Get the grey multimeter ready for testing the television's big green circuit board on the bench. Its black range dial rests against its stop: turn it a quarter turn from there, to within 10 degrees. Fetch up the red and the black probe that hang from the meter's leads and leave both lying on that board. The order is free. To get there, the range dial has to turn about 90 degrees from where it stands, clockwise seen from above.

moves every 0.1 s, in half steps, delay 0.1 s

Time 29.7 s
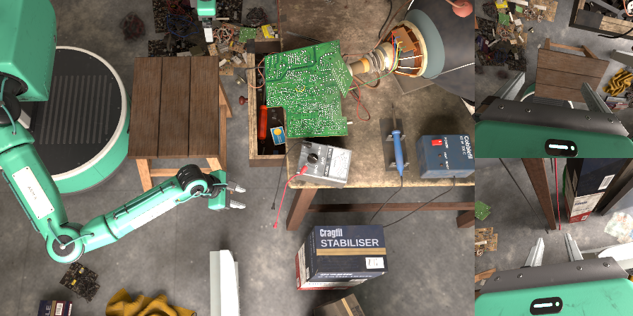C570 R499854345564577498500498400040e380816307 L473784460500600500502500400110e418743534

R521580515500494496500
R525592517501494494500
R526598518501494494500
R528600519501494494500
R528602519501494494500e524542542
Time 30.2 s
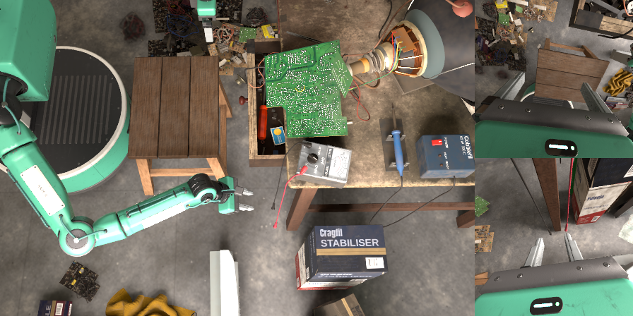C570 R506879350568574503505499400040e383828315 L473784460500600500502500400110e418743534

R528602519501494494500
R526594518501494494500
R522584518500494496500
R520566514502496497500
R514554511502498497500
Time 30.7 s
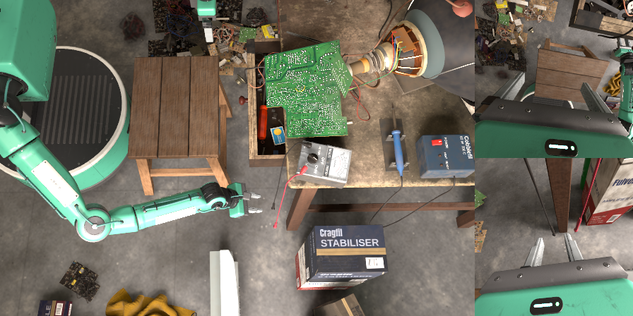C570 R513904354570571507511500401040e388838327 L473784460500600500502500400110e418743534

R510536506499498497500
R504522505
R502506501
R501500503
hold
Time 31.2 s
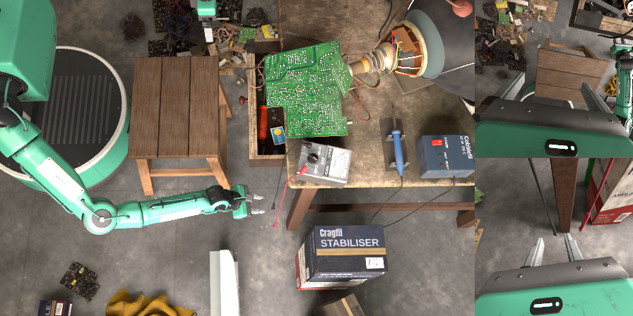C570 R514910355571570508512500401040e390840331 L473784460500600500502500400110e418743534

hold
R513510501
R528524503498500499500
R535532507
R535530505496500500500
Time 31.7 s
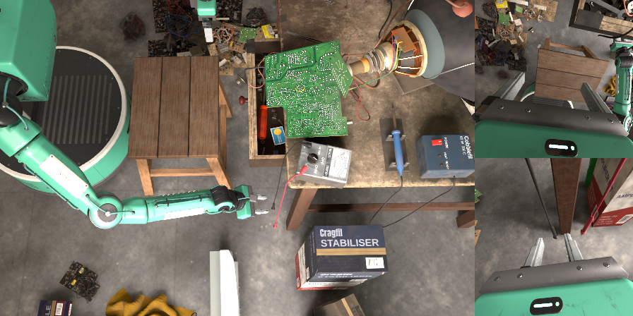C570 R520915356571570508512499401040e396840338 L473784460500600500502500400110e418743534

R530524504
R524518503
R515512502
R508506502
hold
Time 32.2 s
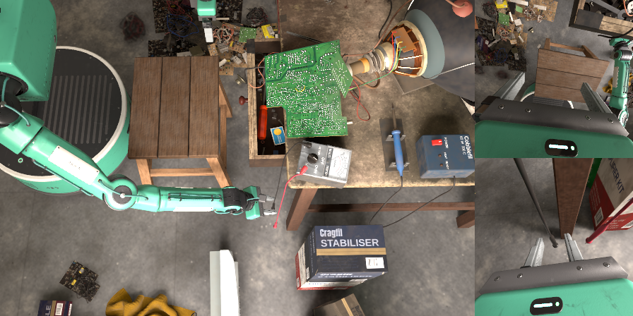C570 R526921356571570507512498401040e403840350 L473784460500600500502500400110e418743534

R500496500
hold
R497496501500500500460
hold
hold
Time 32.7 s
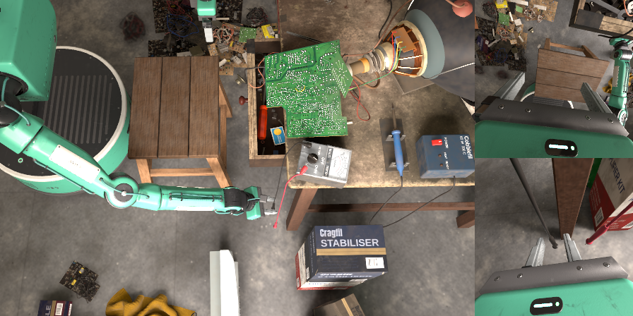C570 R526921356571570507512498401015e404840350 L473784460500600500502500400110e418743534

hold
hold
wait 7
R486480501
R473464498498498499500
R466452491494496499500
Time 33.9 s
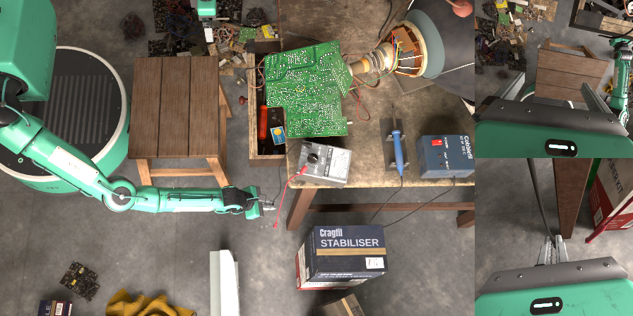C570 R523918356571570506512497401008e400840343 L473784460500600500502500400110e418743534

R462442489490496501500e465482430
R462428482486494501500
R461418476480490502500
R464412471475486503500
R469406467470484503500
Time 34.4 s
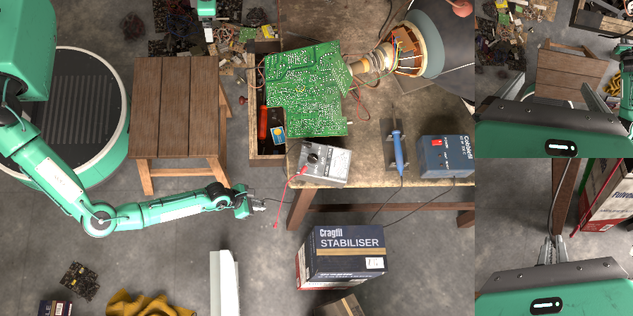C570 R514898350570571500520481404008e390832324 L473784460500600500502500400110e418743534

R471406464467484501500
R473404463466482503500
R473404463466482503500
R475404464466484503500e484442460
R475404464466484503500
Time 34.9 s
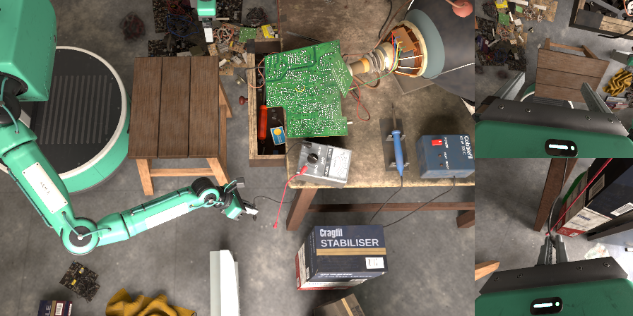C570 R506873340570571489534453419008e384817310 L473784460500600500502500400110e418743534

R478402463464484502500
R480402467464484502500
R487402471465482500500
R494400475465482500500
R500400481465484500500
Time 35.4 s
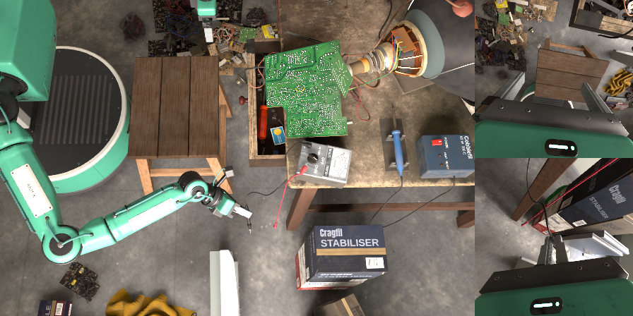C570 R502846331572566477546430445008e379804302 L473784460500600500502500400110e418743534

R507398488466484498500
R511398493467482496500e511462497
R515396495465482495500
R516394496465484495500
R519394500465484495500
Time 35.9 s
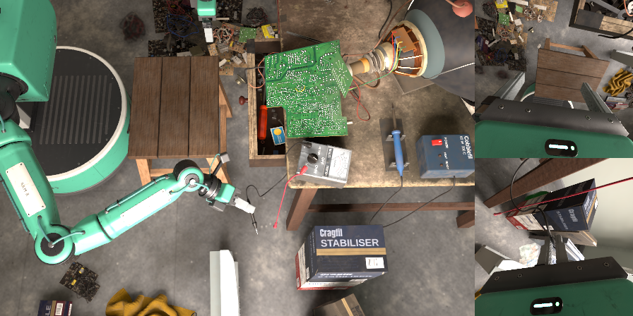C570 R505819329578555470551417478008e381795301 L473784460500600500502500400110e418744534

R519396500465482495500
R518396497465482495500
R518394497467482496500
R517394499467482496500
R518394501465482495500e513464506
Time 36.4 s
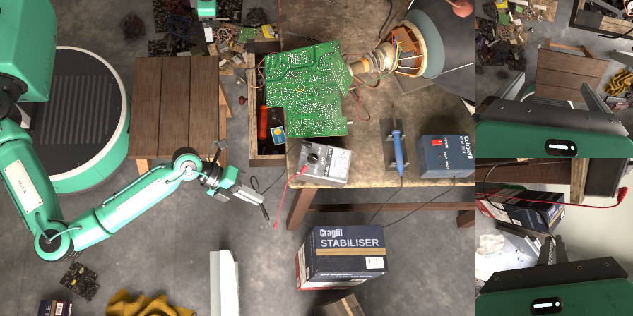C570 R510791328584543468549414514008e384787303 L473784460500600500502500400110e418744534

R520396502465482495500
R522398506466484494500
R527404514466484494500
R532408524465484495500
R541414536465486495500
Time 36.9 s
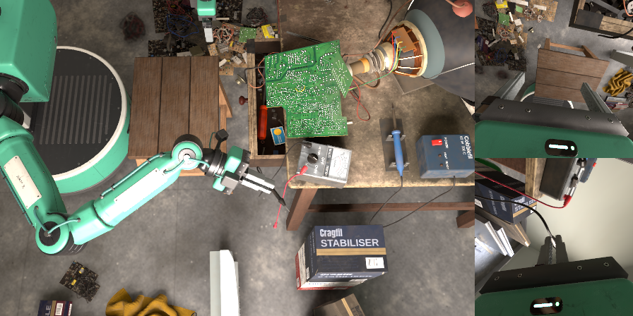C570 R517765331591529470541422548008e390778306 L473784460500600500502500400110e418744534

R547422547465488495500
R551432559465488495500
R551436570468486495500
R542442581470484496500e545466548
R531450589469482498500
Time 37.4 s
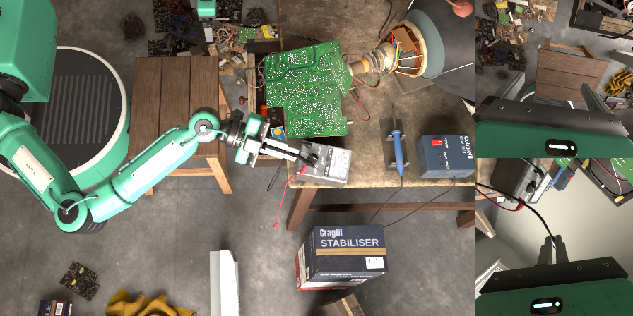C570 R531747348595518475531441574008e403770319 L473784460500600500502500400110e418744534

R517454596471480499500
R506462602471478501500
R498464608470476503500
R491468611472474504500
R488472612474472505500
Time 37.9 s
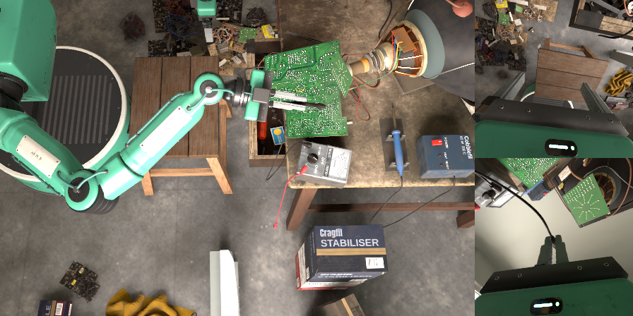C570 R533737375599515492513464593008e410762329 L473784460500600500502500400110e418743534

R488476609474474505500e516466535
R494488604476476509500
R500502596477478512500
R509524585479482515500
R516542575480486521500
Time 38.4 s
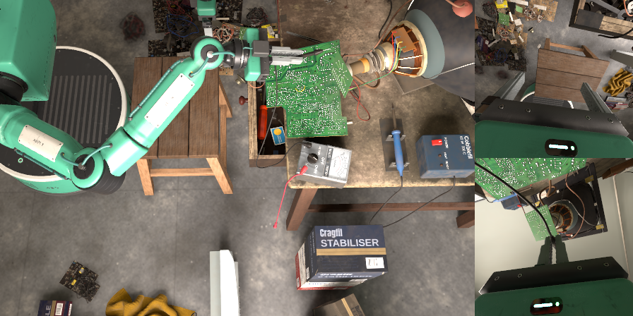C570 R533737402597524509495487599008e415754340 L473784460500600500502500400110e418743534

R522564565482490526500
R529576557485492528500
R532582547487494529500
R528576538488496528500
R522564530489498522500
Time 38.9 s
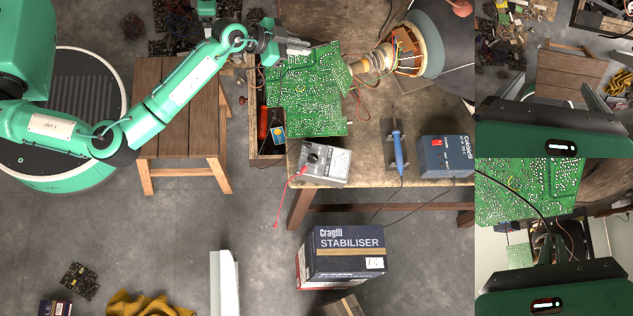C570 R541757417586550510489498599008e423755357 L473784460500600500502500400110e418743534

R518550525492498516500
R513534517496498511500
R507520511496500507500
R502508504
R498500503499500502500
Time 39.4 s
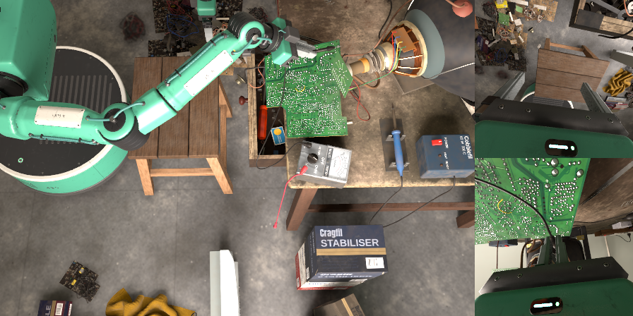C570 R545766421581559509488502599008e426758367 L473784460500600500502500400110e418743534

hold
hold
R515504502
R534512506
R539514509 L499500502
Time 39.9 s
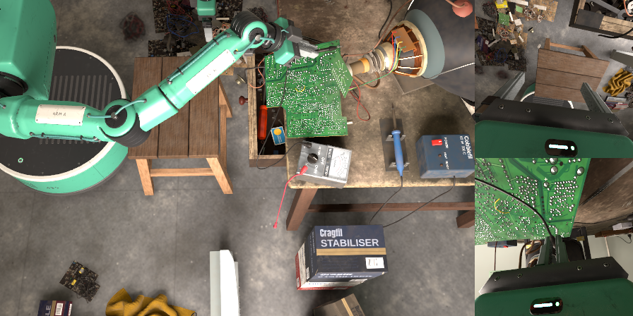C570 R548768422580559509488502599008e427759372 L473784460500600500502500400110e418743534

R535508507
R525506501
R514508499
R507506500
R502504501
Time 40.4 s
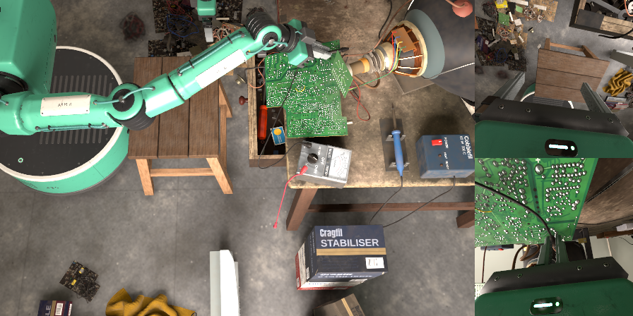C570 R555771423580559509488502599008e429760381 L473784460500600500502500400110e418743534

hold
R497502501500498500510
R497502501500498500505
hold
hold
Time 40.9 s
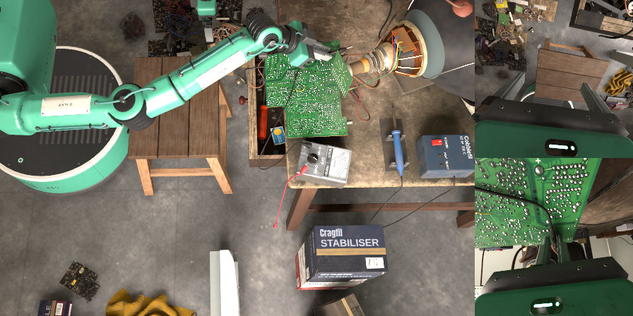C570 R555771423580559509487502599013e429761381 L473784460500600500502500400110e418743534

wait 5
R497498498
hold
hold
hold
hold
R488488500500500500505
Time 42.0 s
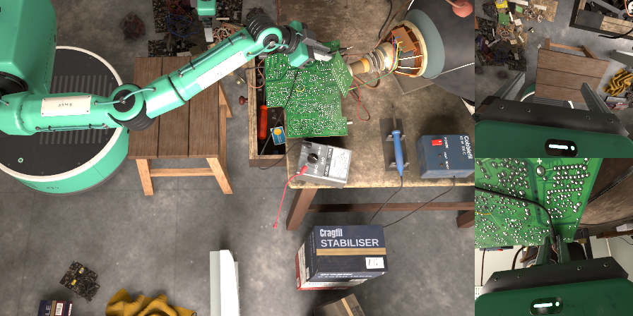C570 R555771423580559509487502599013e429761380 L473784460500600500502500400110e418743534

R479480499
R468476495e491486464
R457478490503502499500
R448482478507506500500
R447486464512508500500
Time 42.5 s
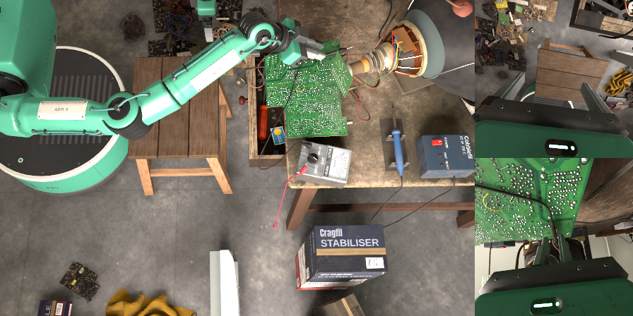C570 R548767421581558509488501599018e426758367 L473784460500600500502500400110e418743534

R450494447518512501500
R455502431523516500500
R464508417526518499500e472516415
R470508410529520499500
R471508408532522498500
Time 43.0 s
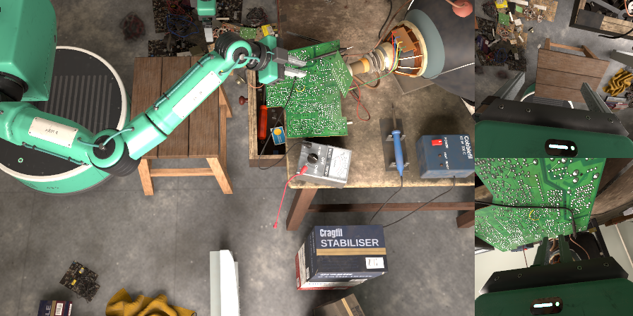C570 R536767403582556509502481598018e418761343 L473784460500600500502500400110e418744534

R472510406531522500500
R472510406531522500500
R471508408530522497500
R471510408530522497500e457524439
R473510409531520500500e458518446
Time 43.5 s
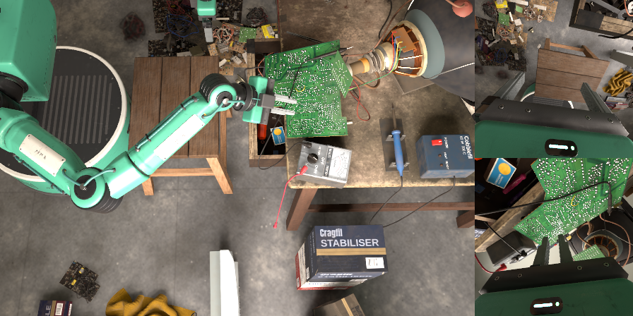C570 R529770377585552507521453586018e407768323 L473784460500600500502500400110e418744534

R474508407531520500500
R471508408529522499500
R471510408529522499500
R473512413530522497522
R474520423530522497500
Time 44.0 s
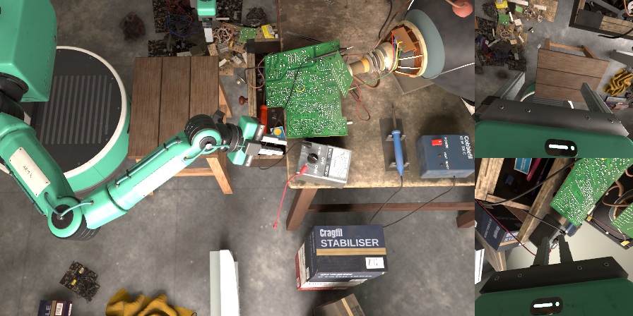C570 R522773352587549504536431563018e393775309 L473784460500600500502500400110e418744534

R474530435529522499500
R474542450531522500500
R476548462530522497500e470522477
R477558472530524497500e470522480
R475564480529524499500
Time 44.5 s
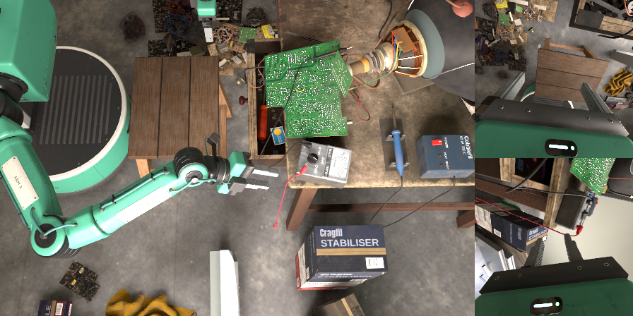C570 R515784337588547499544416532040e383781301 L473784460500600500502500400110e418743534

R475568483529522499500
R475564483528522496500
R476566481530524497500
R478566482530524497500
R475566483529524499500
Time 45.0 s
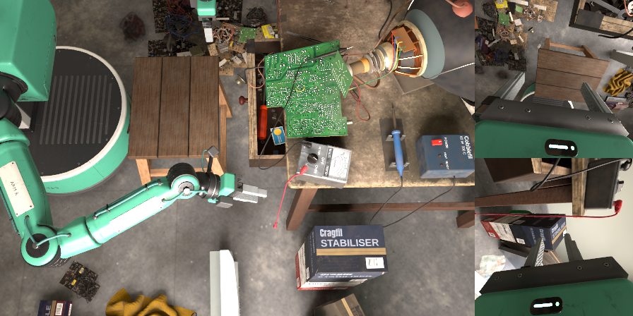C570 R509803331589546492546411498040e376789298 L473784460500600500502500400110e418743534

R475568483529524499500
R475566483530522497500
R476566481530522497500
R479568485529524499500e488520497
R483568490529524499500e499518502
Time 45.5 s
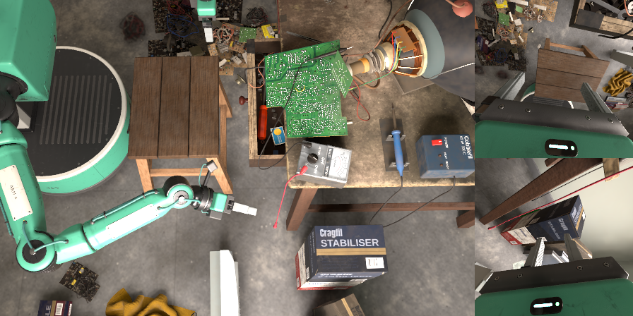C570 R503822326587547486539415464040e370795296 L473784460500600500502500400110e418744534

R489570496529524499500
R496572500529524499500
R505574508529524499500
R511576516531524500500
R515576518529524501500
